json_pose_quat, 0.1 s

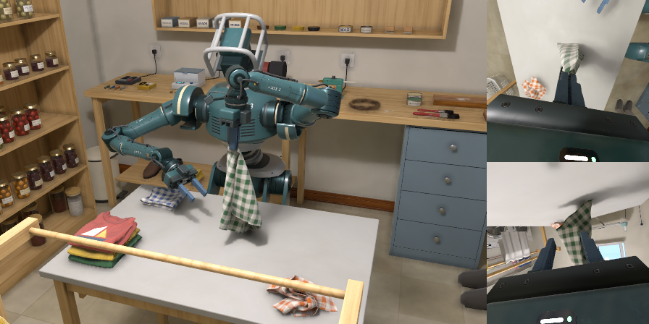R 408 -29 914, 39 81 -44, -91 42 -2, 46. L 459 129 1136, 8 -5 -100, -98 17 -8, 3. Base. Camera 1664 582 1661, -86 -30 -41, -32 95 -2
{"right": {"position": [0.408, -0.029, 0.914], "rotation": [0.451, -0.460, 0.712, 0.279], "gripper": 0.046}, "left": {"position": [0.459, 0.129, 1.136], "rotation": [0.011, -0.644, 0.763, -0.045], "gripper": 0.003}, "base": [0.000, 0.000, 0.000]}

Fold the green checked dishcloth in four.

{"right": {"position": [0.404, -0.007, 0.913], "rotation": [0.474, -0.408, 0.738, 0.252]}, "left": {"gripper": 0.005}}
